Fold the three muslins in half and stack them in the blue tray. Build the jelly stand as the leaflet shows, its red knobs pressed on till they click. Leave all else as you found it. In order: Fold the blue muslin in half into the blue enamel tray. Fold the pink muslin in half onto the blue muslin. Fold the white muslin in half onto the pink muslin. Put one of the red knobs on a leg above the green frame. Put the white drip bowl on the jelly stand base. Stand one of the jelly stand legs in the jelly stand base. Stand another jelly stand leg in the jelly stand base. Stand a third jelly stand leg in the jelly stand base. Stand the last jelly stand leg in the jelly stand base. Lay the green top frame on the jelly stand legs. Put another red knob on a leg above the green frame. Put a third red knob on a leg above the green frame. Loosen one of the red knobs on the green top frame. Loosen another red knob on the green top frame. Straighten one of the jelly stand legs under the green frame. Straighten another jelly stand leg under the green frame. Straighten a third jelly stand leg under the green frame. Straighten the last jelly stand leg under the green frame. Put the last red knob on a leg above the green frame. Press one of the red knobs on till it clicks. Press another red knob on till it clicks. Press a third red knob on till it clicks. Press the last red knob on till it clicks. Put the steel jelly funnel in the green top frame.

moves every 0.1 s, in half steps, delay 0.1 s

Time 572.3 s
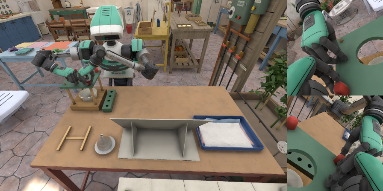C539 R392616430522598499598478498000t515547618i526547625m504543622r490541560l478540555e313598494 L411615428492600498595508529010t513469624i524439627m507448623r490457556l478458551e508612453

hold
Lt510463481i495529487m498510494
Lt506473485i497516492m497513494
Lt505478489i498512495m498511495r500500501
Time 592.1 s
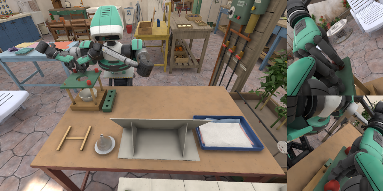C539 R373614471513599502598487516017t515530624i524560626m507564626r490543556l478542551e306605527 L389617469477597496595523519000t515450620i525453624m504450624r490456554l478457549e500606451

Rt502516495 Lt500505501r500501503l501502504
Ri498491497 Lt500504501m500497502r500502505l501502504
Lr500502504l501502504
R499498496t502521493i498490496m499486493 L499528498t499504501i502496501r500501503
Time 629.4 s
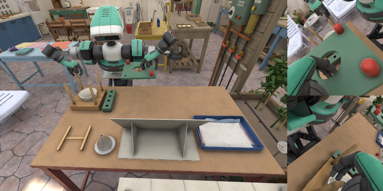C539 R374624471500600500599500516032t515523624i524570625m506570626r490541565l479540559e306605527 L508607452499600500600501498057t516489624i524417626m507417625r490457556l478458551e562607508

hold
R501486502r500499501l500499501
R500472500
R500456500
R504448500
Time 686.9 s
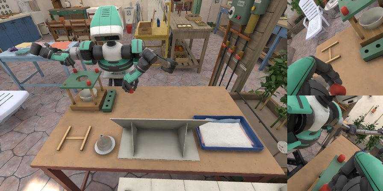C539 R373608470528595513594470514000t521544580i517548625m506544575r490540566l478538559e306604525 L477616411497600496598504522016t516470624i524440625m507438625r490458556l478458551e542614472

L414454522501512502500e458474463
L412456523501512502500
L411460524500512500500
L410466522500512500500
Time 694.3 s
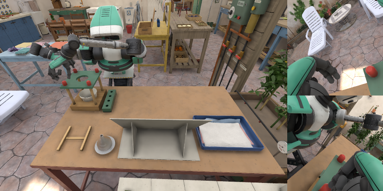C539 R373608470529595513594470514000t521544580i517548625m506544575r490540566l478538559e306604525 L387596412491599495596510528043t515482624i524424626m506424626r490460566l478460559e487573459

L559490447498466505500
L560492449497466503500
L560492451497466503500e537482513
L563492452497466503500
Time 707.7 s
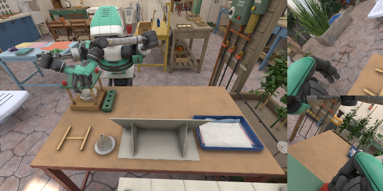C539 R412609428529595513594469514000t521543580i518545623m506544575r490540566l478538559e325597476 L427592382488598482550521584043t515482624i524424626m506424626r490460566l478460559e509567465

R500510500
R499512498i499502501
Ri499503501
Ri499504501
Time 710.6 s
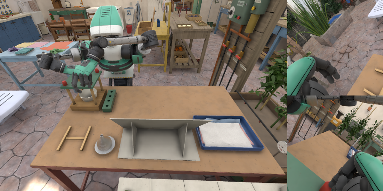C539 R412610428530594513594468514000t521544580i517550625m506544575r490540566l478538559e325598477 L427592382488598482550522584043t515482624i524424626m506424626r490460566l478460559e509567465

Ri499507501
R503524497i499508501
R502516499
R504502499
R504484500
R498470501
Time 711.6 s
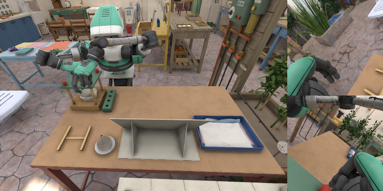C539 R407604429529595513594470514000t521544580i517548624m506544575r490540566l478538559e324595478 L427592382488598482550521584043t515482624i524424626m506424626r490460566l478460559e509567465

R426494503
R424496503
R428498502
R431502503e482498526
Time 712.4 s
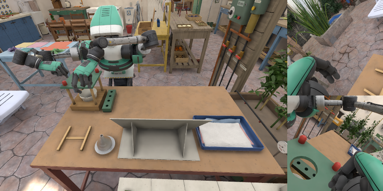C539 R377604430529595513594469514000t521544580i517548625m506544575r490540566l478538559e316598489 L427592382488598482550521584043t515482624i524424626m506424626r490460566l478460559e509566466

R460514502
R479514502
R492514501
R498512501
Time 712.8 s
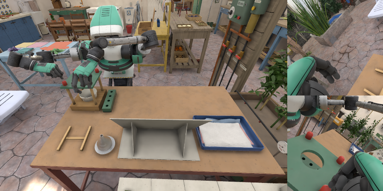C539 R371607430529595513594469514000t521544580i517548625m506544575r490540566l478538559e315599491 L427592382488598482550521584043t515482624i524424626m506424626r490460566l478460559e509566466

hold
R502502499
hold
hold
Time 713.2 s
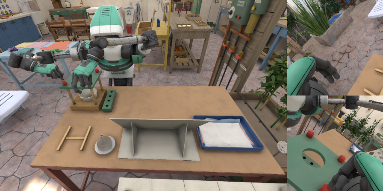C539 R371608430529595513594470514000t521544580i517548625m506544575r490540566l478538559e315600491 L427592382488598482550521584043t515482624i524424626m506424626r490460566l478460559e509566466

R502502499
R502506499
R502508499
R500506500
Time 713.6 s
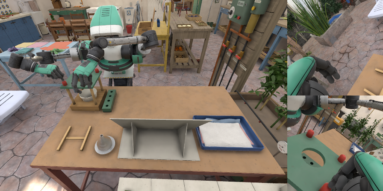C539 R372609430529595513594470514000t521544580i517548625m506544575r490540566l478538559e315600491 L427592382488598482550521584043t515482624i524424626m506424626r490460566l478460559e509566466

R500506500
R500506500
R500508500
R499510498
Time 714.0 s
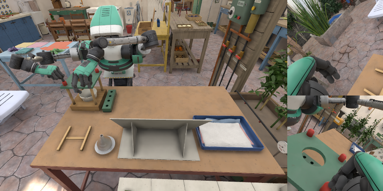C539 R372609430529595513594470514000t521544580i517548625m506544575r490540566l478538559e315600491 L427592382488598482550521584043t515482624i524424626m506424626r490460566l478460559e509566466

R499512498
Ri500499500
R499512498
Ri500498499
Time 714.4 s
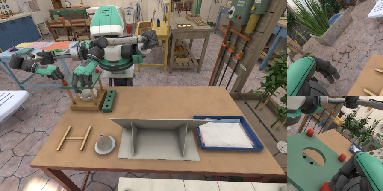C539 R372609429529595512594469514000t521544580i517549625m506544575r490540566l478538559e315600491 L427592382488598482550521584043t515482624i524424626m506424626r490460566l478460559e509566465

hold
Ri500497499
hold
R497514499i500497499
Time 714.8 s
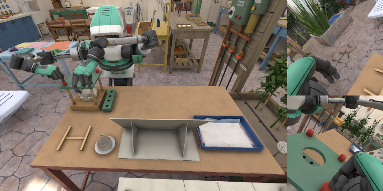C539 R372609429529595512594469514000t521544580i517548625m506544575r490540566l478538559e315600491 L427592382488598482550521584043t515482624i524424626m506424626r490460566l478460559e509566465

R497516499i500498499
R499518498
R499520498i500497499
R499522498i499500500
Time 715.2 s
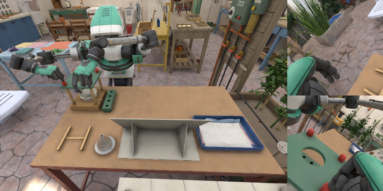C539 R372610429529595512594469514000t521544580i517547624m506544575r490540566l478538559e315600491 L427592382488598482550522584043t515482624i524424626m506424626r490460566l478460559e509566465

R499524496i500499500
R499524496
R499526496i499500500
R499528496
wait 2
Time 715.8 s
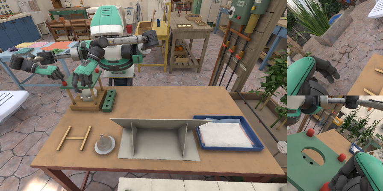C539 R372610429530595512594468514000t521544580i517547624m506544575r490540566l478538559e315601491 L427592382488598482550522584043t515482624i524424626m506424626r490460566l478460559e509566465

R499530496
hold
R499532496
R499534496
R499536496i499500500
hold
R498538494
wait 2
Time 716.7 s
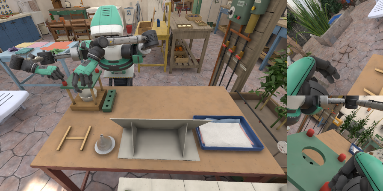C539 R372610430530595512594468514000t521544580i517548625m506544575r490540566l478538559e315601491 L427592383488598482550522584043t515482624i524424626m506424626r490460566l478460559e509566465

hold
R500530496i500499500
R501522497
R501514497
R501506497
R500498500
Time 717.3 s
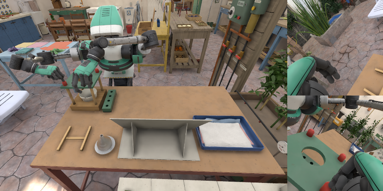C539 R372610429530595513594469514000t521544580i517548625m506544575r490540566l478538559e315601491 L427592382488598482550521584043t515482624i524424626m506424626r490460566l478460559e509566465

R501490502i500499500
R501478502e501486502
R498468501
R496464500i500501500
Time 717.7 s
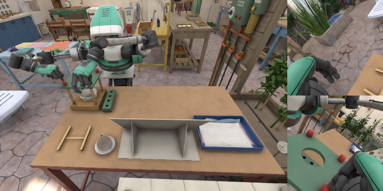C539 R372607429529595513594470514000t521544580i517546624m506544575r490540566l478538559e315599490 L427592382488598482550521584043t515482624i524424626m506424626r490460566l478460559e509567465

R496468500
R498482501
R501494502i500502501
Ri500502501
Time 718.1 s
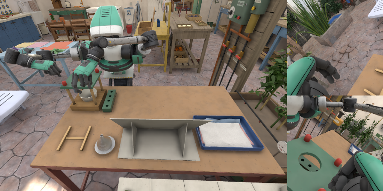C539 R371602430529595513594470514000t521544580i518545624m506544575r490540566l478538559e316597489 L427592382488598482550521584043t515482624i524424626m506424626r490460566l478460559e509567465

R500500500
hold
Lt500501500i500499500
Lt500507501i500491501m500495500r500501505l501501501
Lt500518501i499483501m499485501r499499525l502505513
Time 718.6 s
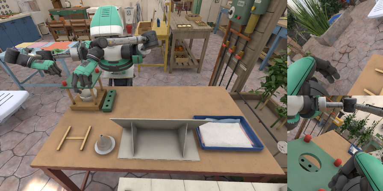C539 R371601430529595513594470514000t521544580i518547624m506544575r490540566l478538559e316597489 L427592382488598482550521584046t515484625i524422626m506423626r490460567l478461560e509567465

Lt500525499i498476499m498476500r496473550l499490539
Lt500522497i497479497m498476499r497442548l493457546
Lr499442527l491437528
Lt500506499r501466506l495450505
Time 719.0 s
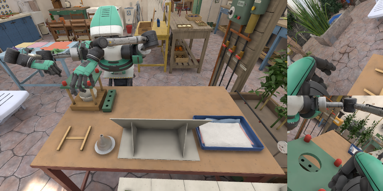C539 R371602430529595513594470514000t521544580i518547624m506544575r490540566l478538559e316597489 L427592382488598482550521584096t515508624i521396625m504398626r487421622l475436608e509567465

Li500499500r501484498l499474493
Lm500499500r500491498l500490495
hold
hold
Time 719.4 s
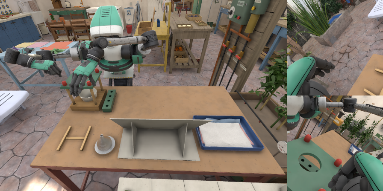C539 R371602430529595513594470514000t521544580i518547624m506544575r490540566l478538559e316597489 L427592382488598482550521584096t515512623i521394624m504394625r488394622l472396603e509567465

R502490499501504497500 L503508492502496499500t500499500i500501500r500502500l500501501
R505478496505508496500 L510518481504490499500t500493502i500503501m500502500
R509460495508514493500 L516532470506486498500t500498501m500503500
R513450491509518490500 L520542462507482497500
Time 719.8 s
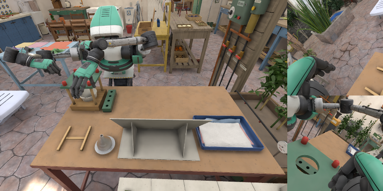C539 R372598429532594514594467508000t521544580i518547624m506544575r490540566l478538559e316597489 L429595379490598483546519587096t515508624i521399626m504396625r488396621l472398603e507568464

R517438489508522488500 L523552455507478497500
R519434488510526488500 L524556450509474495500e464514484
R521434488511528485500 L524558452509474495500e459514482
R523436487513526484500 L522552457509474496500
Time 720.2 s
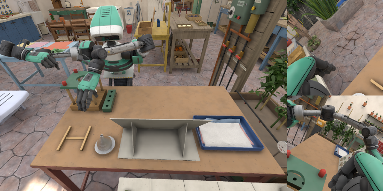C539 R376584427543589515590459490000t521544580i518547624m506544575r490540566l478538559e317594488 L434606369495599489531512594096t515510624i521399626m504397625r488396621l472398603e500571461

R525440486513526484500 L521552464507476497500
R528444485511528485500 L516548468507478497500
R528448485511528485500 L515548473506484498500
R529448487511528485500 L512544476504488499500
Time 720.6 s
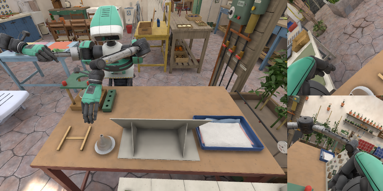C539 R381574424553584514583452472000t521544580i518547624m506544575r490540566l478538559e318593488 L437615363498600494518507598096t515510624i521399626m504397625r488396621l472398603e495575458

R531450486512528487500 L515544477502492499500
R533452485512526487500 L513542478502492499500
R534454483511526485500 L514542480504492499500
R534458483511528485500 L511540483504490499500
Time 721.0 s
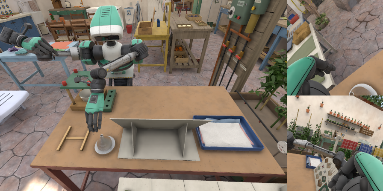C539 R389562420565576510569447451000t521544580i518547624m506544575r490540566l478538559e318590488 L440625358499600496511504599096t515510624i521399626m504397625r488396621l472398603e491582455

R536458482511528485500 L509538486502490499500
R537462484511528485500 L506536489502492499500
R537466484512524487500 L505530490502492499500
R531472486510522488500 L504526494502492499500
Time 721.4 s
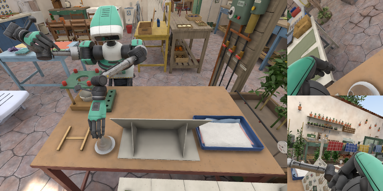C539 R395555417572569504555445437000t521544580i518547624m506544575r490540566l478538559e318589488 L441632355500600498505502600096t515510624i521399626m504397625r488396621l472398603e489585454

R525482488507516491500 L503518497502494499500
R517488494504512494500 L500514500
R509492496
hold
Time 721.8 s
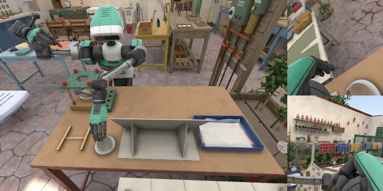C539 R400551415576565499545446429000t521544580i518547624m506544575r490540566l478538559e319587488 L442636355500600499502501600096t515510624i521399626m504397625r488396621l472398603e487588453

R500498500499502498500
hold
R501500502500500500500
R501500502 L500504500e494494500
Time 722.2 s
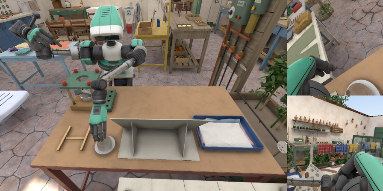C539 R400551414577564499544446429000t521544580i518547624m506544575r490540566l478538559e319587488 L442636355500600499502501600096t515510624i521399626m504397625r488396621l472398603e487588453

L500512500e497500499
L497526499e499510498
L496540500e498516494
R500500500 L496550500e500522496
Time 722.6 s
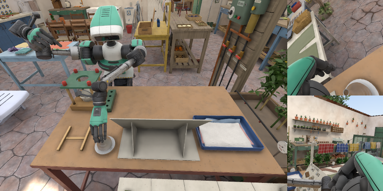C539 R400551415577564499544446429000t521544580i518547624m506544575r490540566l478538559e319587488 L441641354500600499502501600096t515510624i521399626m504397625r488396621l472398603e486589453

L498558501e505532490
L498564501e503532492
L500568500
L498560501
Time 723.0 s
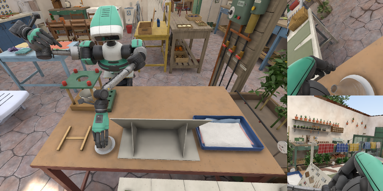C539 R400551414577564499544446429000t521544580i518547624m506544575r490540566l478538559e319587488 L441653354500600499502501600096t515510624i521399626m504397625r488396621l472398603e486595451

L501556502
L500544500
L500534500
L500520500
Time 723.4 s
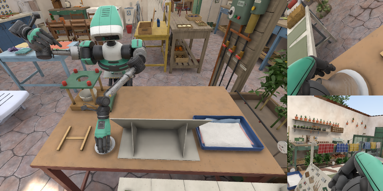C539 R400551414577564499544446429000t521544580i518547624m506544575r490540566l478538559e319587488 L441662354500600499502501600096t515510624i521399626m504397625r488396621l472398603e486600451

L501508502
hold
hold
L500498500
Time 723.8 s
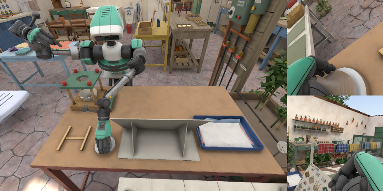C539 R400551415577564499544446429000t521544580i518547624m506544575r490540566l478538559e319587488 L441664354500600499502501600096t515510624i521399626m504397625r488396621l472398603e486601451

Lt500496501i500500499m500502500r500503500
L500500500t500491501i500506500m500508500r500509500l501504502
L500502500t500488501i500508500m500512500r500512500l501507504
Li500507499m500511500r500511500l501507503
Lt500500501i500506499m500505500r500505500l500508503
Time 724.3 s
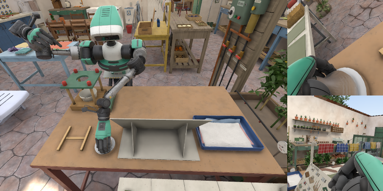C539 R400551415577564499544446429000t521544580i518547624m506544575r490540566l478538559e319587488 L441664354500600499502501600078t515500626i521407626m504407625r488408621l473405607e486601451

Lt500506499i500499500m500501500r500503500
Lt499500500i500500501m500501500
L500498500t501487501i500506501m500505500
Lt501483501i500509500
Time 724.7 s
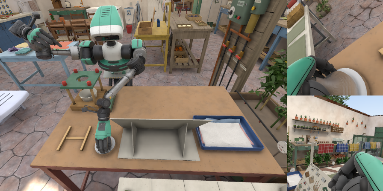C539 R400551414577564499544446429000t521544580i518547624m506544575r490540566l478538559e319587488 L441664354500600499502501600075t515499626i521409626m504409625r488411621l473413610e486601451

Lm500505500r500502500l499498499
L500498500i500507500m500506499l499499500
L500494500t499489500i500508500m500507499r500503500
L500490500t499488500l500499499
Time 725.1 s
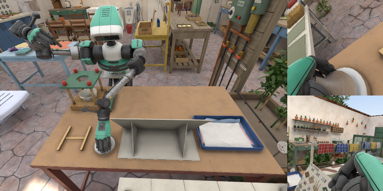C539 R400551414577564499544446429000t521544580i518547624m506544575r490540566l478538559e319587488 L441664354500600499502501600072t515498626i521410626m504410625r488413621l472412610e486601451

L501486502
L501482502t500486500r500502500l500501499
L500480500
L500478500
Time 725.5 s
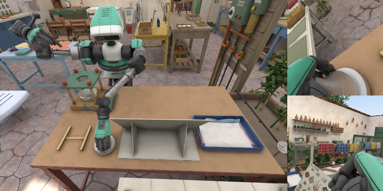C539 R400551414577564499544446429000t521544580i518547624m506544575r490540566l478538559e319587488 L441661354500600499502501600072t515498625i521411626m504411625r488415621l473414609e486600451

L500478500t500486500i500508500m500507500l500501500
L501482502
L501490502
hold
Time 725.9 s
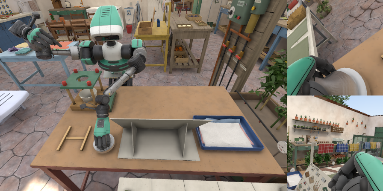C539 R400551414577564499544446429000t521544580i518547624m506544575r490540566l478538559e319587488 L441658354500600499502501600072t514498625i521411626m504411625r488415621l472414609e487598451

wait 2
Rt500500502i499504501
Rt499498518i499518504m500500511
Rt496481538i501534504m499511532
Rt495458540i504547501m499539546l501501500
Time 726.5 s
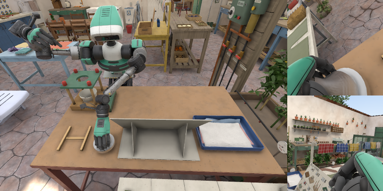C539 R400551414577564499544446429000t520541600i517563628m505544589r490540566l478538559e319587488 L441658354500600499502501600072t514498625i521411626m504411625r488415621l472414609e487598451

Rt495449523i505541497m501559536
Rt498465506i505528495m502545517
Rt499482498m501527502
Rt500493498
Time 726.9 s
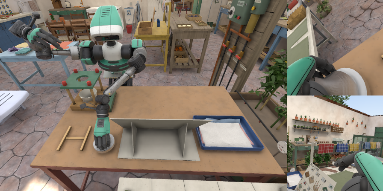C539 R400551414577564499544446429096t515492624i523604625m506601626r490540566l478539559e319587488 L441658354500600499502501600072t514498625i521411626m504411625r488415621l472414609e487598451

hold
hold
hold
R501500502t500508502i500498501m500498500 L500486500
Rt500514502i500492501m500492500 L498470501
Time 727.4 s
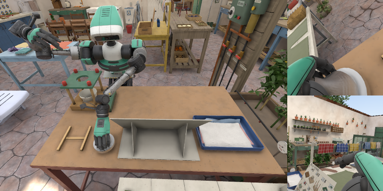C539 R400551414577564499544446429096t515488623i523606624m506606625r490540566l478539559e319587488 L441658354500600499502501600072t514498625i521411626m504411625r488415621l472414609e487598451

R501502504t500517501i500489501m500488500 L498450501
R501504504i501488500m500488500 L498438505
R502506506t500510500i501489500m500488500 L495426508e498460505
R502506506t499512500i500489500m500488500 L494418511501500502500
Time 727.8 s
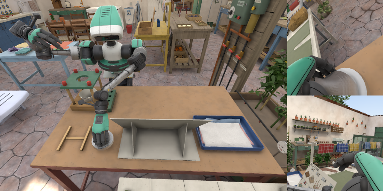C539 R400552415577564499544446429071t515506624i524592625m506593625r490540566l478539559e319588489 L440648355500600499502501600072t514498625i521411626m504411625r488415621l472414609e487593452

R502506506t500516500i500488500m500488500 L492418514504498509500t501484500i499508500m501507499r500501500
R502506506t500513500i500489500m500488500 L494422517505496519500
R504506505t500510500i500488500m500488500 L493424522508496527500
R502506506t500502500i500488500m500488500 L494426528509496529500
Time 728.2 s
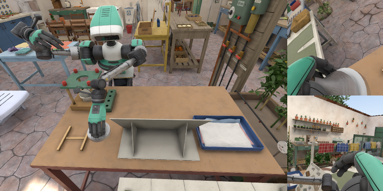C539 R401554416577564499545446429040t515522625i524577626m506577625r490540566l478539559e318588490 L438632358491600501500499600072t515498625i521411626m504411625r488416621l472414609e491586454

R502506506t500502500i500494500m500495500 L492430535510496531500e546468512
R502508506t500499500i500499500m501500500 L490434540508496531500e549466516
R503508507t500506499i500498499m500498499r500500499 L490436540508496531500
R502508506t500502500i500498500m500497500r500500501 L491444538510498531500
